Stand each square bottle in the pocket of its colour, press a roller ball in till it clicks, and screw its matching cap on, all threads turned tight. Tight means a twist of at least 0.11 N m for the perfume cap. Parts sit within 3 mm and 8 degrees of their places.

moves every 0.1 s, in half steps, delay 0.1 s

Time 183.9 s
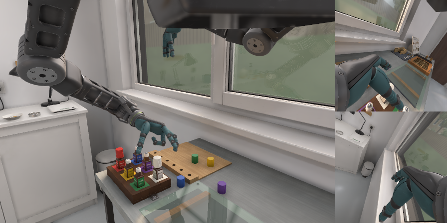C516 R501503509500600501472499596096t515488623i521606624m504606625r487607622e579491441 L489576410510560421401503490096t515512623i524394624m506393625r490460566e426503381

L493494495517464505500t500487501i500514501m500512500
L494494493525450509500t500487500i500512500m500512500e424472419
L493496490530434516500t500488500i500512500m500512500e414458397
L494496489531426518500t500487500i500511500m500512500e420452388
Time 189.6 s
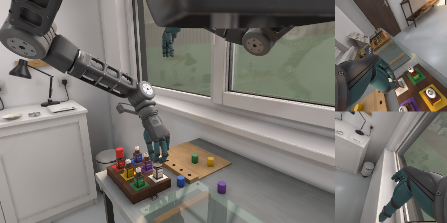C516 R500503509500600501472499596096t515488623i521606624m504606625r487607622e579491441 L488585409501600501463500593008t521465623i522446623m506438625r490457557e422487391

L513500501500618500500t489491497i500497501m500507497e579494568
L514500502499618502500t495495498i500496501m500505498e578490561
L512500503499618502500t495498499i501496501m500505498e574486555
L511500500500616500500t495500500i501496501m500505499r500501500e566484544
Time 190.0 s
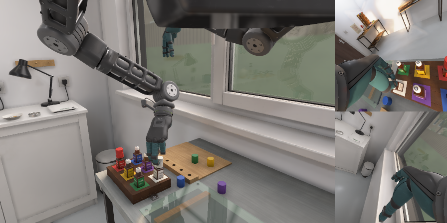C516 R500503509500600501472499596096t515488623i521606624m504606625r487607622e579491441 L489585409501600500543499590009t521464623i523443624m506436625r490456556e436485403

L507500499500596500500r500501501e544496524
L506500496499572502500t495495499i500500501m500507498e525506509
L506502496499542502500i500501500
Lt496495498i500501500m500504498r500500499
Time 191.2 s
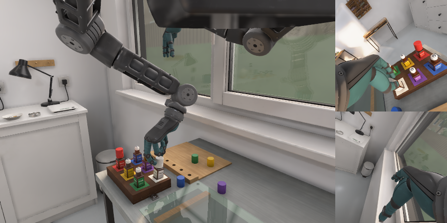C516 R501503509500600501472499596096t515488623i521606624m504606625r487607622e579491441 L489585409500600500576500565016t523468624i523439625m506435626r490457557e442485406

L498500499500390500500t493511501i500492501m500494500r500502506
L496500500500380500500t494507501m500497500r500502507e438518451
L497500501500378500500t496503500i500497500r500501505
L498500499500376500500r500500504e428508436
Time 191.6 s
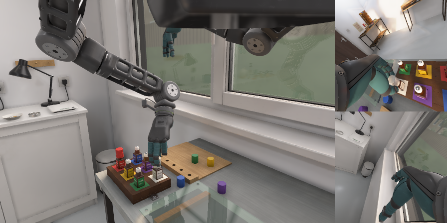C516 R501503509500600501472499596096t515488623i521606624m504606625r487607622e580491441 L489585409500600500498500600033t516478625i523430625m506429626r490460563e428490395

L499500497500376500500
L496500498501378498500
L499500497501378498500i500499500e428496411
L499500497501378498500
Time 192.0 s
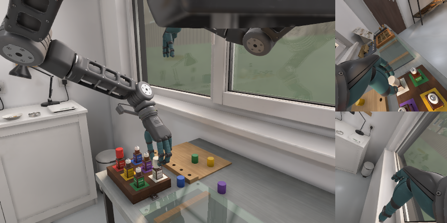C516 R501503509500600501472499596096t515488623i521606624m504606625r487607622e580491441 L489585409500600500422500562033t515477624i523430625m506429626r490459566e413491378

L501500498501380498500
L501500498501394498500
L503500497501410498500e474502430
L505498498503418499500e486524417
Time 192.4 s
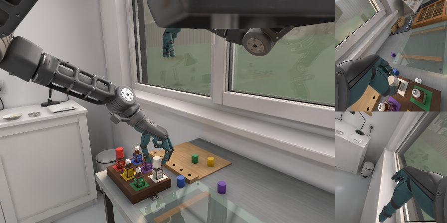C516 R500503509500600500472499596096t515488623i521606624m504606625r487607622e579491441 L489585408500600500400500498033t515477624i523429625m506429626r490459566e405489366

L505498498500422500500e499544403
L502500495500426500500
L501502498500428500500
L502502501502424501500
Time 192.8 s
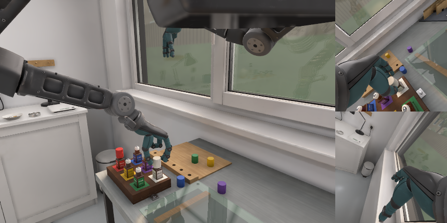C516 R501503509500600500472499596096t515488623i521606624m504606625r487607622e579491441 L489585408501600500419500441033t515477624i523429625m506429626r490459566e405498345

L503502499502416501500
L503500497502408501500
L503500499499398502500
L502500501499386502500
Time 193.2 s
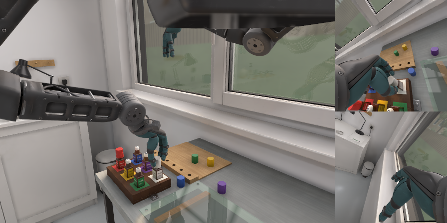C516 R501503509500600500472499596096t515488623i521606624m504606625r487607622e579491441 L490585408501600500461500408033t515477624i523429625m506429626r490459566e411506331

L502500501501390503500
L503500499501408503500
L500500500501442503500
L500500500499474502500
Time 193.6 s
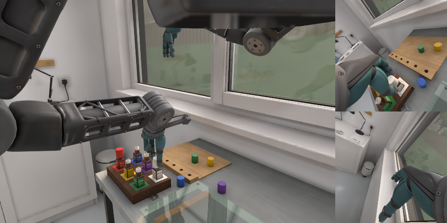C516 R501503509500600500472499596096t515488623i521606624m504606625r487607622e579491441 L490585408501600500532500405033t515477624i523429625m506429626r490459566e435523318

hold
L502500501500500500500
hold
hold
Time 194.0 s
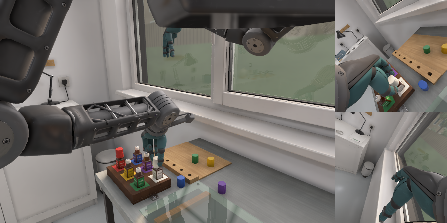C516 R501503509500600501472499596096t515488623i521606624m504606625r487607622e579491441 L490585408500600500535500406033t515477624i523429625m506429626r490459566e436523318

hold
L501500503t500495500i500505500m500506500
hold
L501500503i500505500m500506500
L500500500500502500500t500496500i500505500m500505500
L500500500500522500500t500496500e467484510
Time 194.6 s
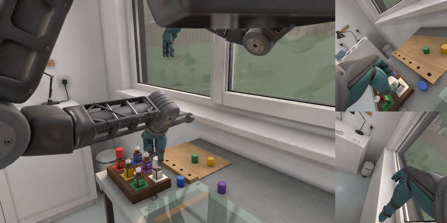C516 R501503509500600501472499596096t515488623i521606624m504606625r487607622e579491441 L490585409500600500535500406024t515473624i523434625m506434626r490459566e436523318

L500500500500550500500t500491498i500504499m500505498
L496500500500580500500t502471489i498512495m499514493r500500498
L497502501500600500500t505457477i497520491m499522488r500500497
L497500501501608498500t504460479i497518492e396422568
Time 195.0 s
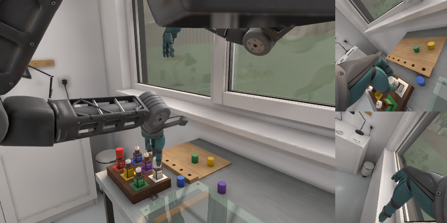C516 R501503509500600501472499596096t515488623i521606624m504606625r487607622e580491441 L490585408500600500495500400017t517469624i523439624m506436625r490459565e420514324

L497500501501606498500t503461480i498518493m498523489r500500497
L496498500499596497500t502463482i498516494m495521490r500500497
L497500501498586499500t501467485i498514495m496519491
L497500501498582499500t500475490i497509497m498516493r500499497
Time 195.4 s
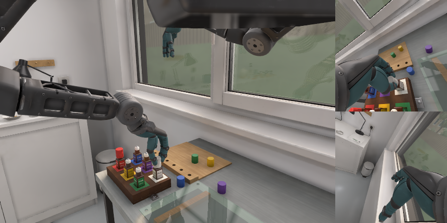C516 R501503509500600501472499596096t515488623i521606624m504606625r487607622e580491441 L489585408500600500430500428015t517468624i524440624m508436625r490459561e406500341

L499500502501578498500t499483494i498505498m497512495
L499500502501576498500t498489497i499502500m498509497r500499497
L499500502498576499500t497493498i500501500m500507498e501468581
L499500502497582501500t497491498i500502500m500509497r500499498
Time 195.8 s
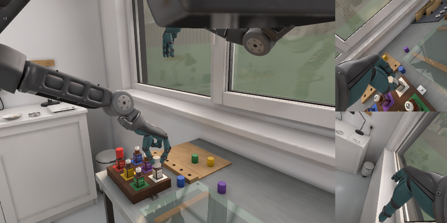C516 R500503509500600501472499596096t515488623i521606624m504606625r487607622e579491441 L489585408500600501405501468017t517469624i523439624m506436626r490458558e404493354

L501500503498590499500t498487496i499504499m500510496
L504500500498600499500t499482494i499506498m499512495r500499499
L504500500500608500500
L504500502500614500500t499482494m500512495e556508590
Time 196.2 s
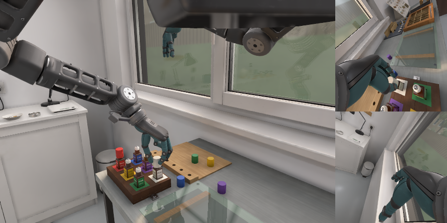C516 R500503509500600501472499596096t515488623i521606624m504606625r487607622e579491441 L489585408500600501408500538017t517469624i523439625m506436626r490457556e410493372

L501500503498618499500t499479492i499507498m500514494
L501500503499618502500t499477491i499508497m500515493
L504500502499618502500e572496580
L504500500499618502500t498478492
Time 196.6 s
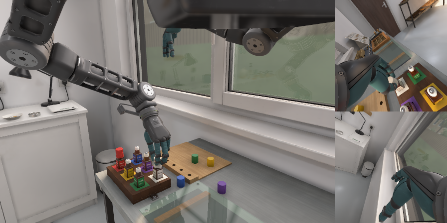C516 R501503509500600501472499596096t515488623i521606624m504606625r487607622e579491441 L489585409501600501464500593016t517468624i524440624m506436626r490457556e423493388

L502500501499618502500
L503500499501616503500e563486556
L503500499501616503500t498480493i499505498m500514494
L504500502501606503500t498482494i499505499m500513495
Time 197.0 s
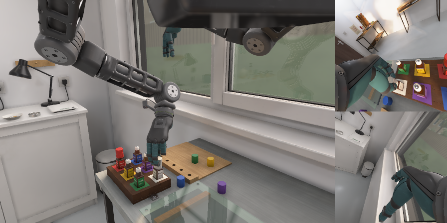C516 R501503509500600501472499596096t515488623i521606624m504606625r487607622e579491441 L489585409501600501544499590016t516469624i524440624m506436626r490457556e436490400

L502500501499582502500i499504499
L500500500500552500500t497485495i499503499m499512495
L500500500500524500500t497488496i499502499m500509496
Lt497491497i499500500m500508497
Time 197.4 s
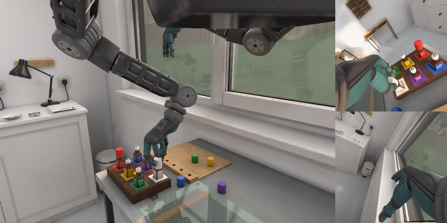C516 R501503509500600501472499596096t515488623i521606624m504606625r487607622e579491441 L489585409501600500581499558016t516469624i524440625m506436626r490457556e440488403

Lt497490497i500502500m500510496
Lt498485495i499504499m499512495
Lt499491497i500503499m500507497
Lt500499500i500500499m500501500
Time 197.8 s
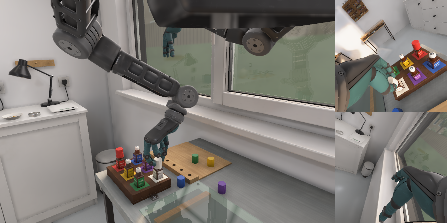C516 R500503509500600501472499596096t515488623i521606624m504606625r487607622e579491441 L489585409500600500583500556017t515469624i523440625m506436626r490457556e441488403

L501498498500486500500t500502500i500497500m501498500e499498502
L501498498500458500500t500504500i500495500m500496500
L499500502500424500500t500506500i500492501m500493500r500501502
L497502501500398500500t500506500m500495499r500501505
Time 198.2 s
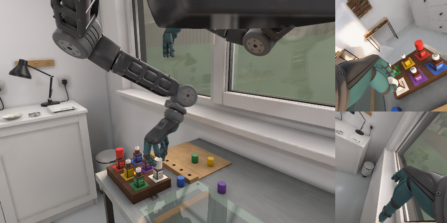C516 R501503509500600501472499596096t515488623i521606624m504606625r487607622e579491441 L489585408500600500571500571024t515472624i524436625m506432626r490457556e438490401

L497500501500382500500t500504500i500495500r500501505e448518455
L498500499500378500500i500498500m500500499r500501505
L497500501500376500500m500501500r500501505
L496502498501376498500r500501504e426508424
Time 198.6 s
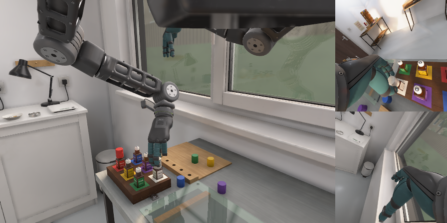C516 R501503509500600501472499596096t515488623i521606624m504606625r487607622e579491441 L489585409500600500506500600033t515477624i524430625m506428625r490458561e429492394

L497500497501376498500r500501503
L499500497501378498500
L501500498500378500500e435494410
L501500498500376500500
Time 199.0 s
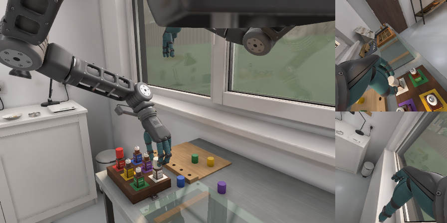C516 R500503509500600501472499596096t515488623i521606624m504606625r487607622e580491441 L489585409500600500420500560033t515477624i524430625m506429625r490460566e411493373

L501500498503384499500
L502498496503400497500e467496420
L505498498502412496500e483518414
L505498498501418498500e500538402
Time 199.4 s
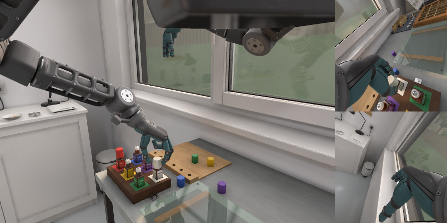C516 R500503509500600501472499596096t515488623i521606624m504606625r487607622e579491441 L489585408500600500401500487033t515477624i524430625m506429625r490460566e404493356

L502500496500422500500
L502500496502422501500
L502500501502420501500e532550412
L505500498500412500500
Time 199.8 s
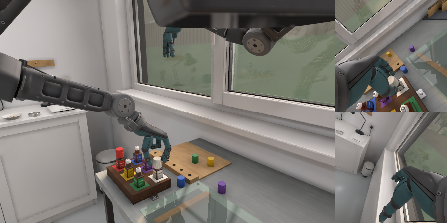C516 R500503509500600501472499596096t515488623i521606624m504606625r487607622e579491441 L489585408500600500423500436033t515477624i524430625m506429625r490460566e407502338

L505502498500406500500
L502502501501394503500
L501500503501384503500
L503498499502392501500
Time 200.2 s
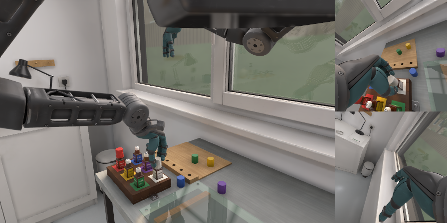C516 R500503509500600500472499596096t515488623i521606624m504606625r487607622e579491441 L489585408501600500482500402033t515477624i524430625m506429625r490460566e425517319

L503500499501412503500e608554462
L500500500499444502500
hold
L500500500
